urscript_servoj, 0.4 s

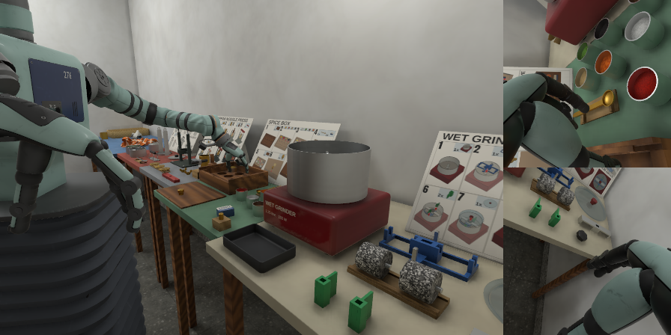R joints 30 140 -57 138 84 -14 45, 310 -428 261, 0 0 -100, 100 0 0, 81, tips 13 -10 103, 18 89 104, 3 90 105. L joints 26 68 -35 105 63 -57 25, 494 349 98, 12 22 -97, -88 47 0, 39, tips 13 -4 104, 13 -75 105, 5 -36 62. Torso joints 301. Base. Camera 445 -671 364, 10 97 -24, 99 -10 -2
servoj([0.5317, 2.4404, -1.0019, 2.4072, 1.4638, -0.2377, 0.7895]) # right
rq_move(0) # right
set_thumb([0.013, -0.010, 0.103]) # right
set_index([0.018, 0.089, 0.104]) # right
set_middle([0.003, 0.090, 0.105]) # right
servoj([0.4593, 1.1867, -0.6087, 1.8324, 1.0969, -0.9957, 0.4416]) # left
rq_move(132) # left
set_thumb([0.013, -0.004, 0.104]) # left
set_index([0.013, -0.075, 0.105]) # left
set_middle([0.005, -0.036, 0.062]) # left
set_torso([0.301])
set_base([0.000, 0.000, 0.0000])

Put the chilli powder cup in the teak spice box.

servoj([0.5330, 2.4419, -1.0035, 2.4089, 1.4624, -0.2361, 0.7900]) # right
servoj([0.5184, 1.0392, -0.6725, 1.8317, 1.0231, -1.0831, 0.5267]) # left
rq_move(131) # left
set_base([0.000, 0.000, -0.0003])
